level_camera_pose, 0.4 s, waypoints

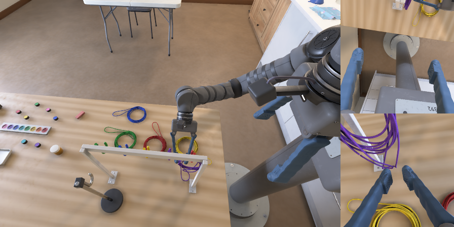R 45 632 226, -8 64 -76, -100 -1 9, 20. L 206 302 144, 0 100 0, 12 0 99, 124. Camera 707, 0 81 59, 100 0 0
R511658306492564424400499509020 L551575286500600500512500599124

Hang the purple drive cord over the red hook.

R510665299492564424400499509020
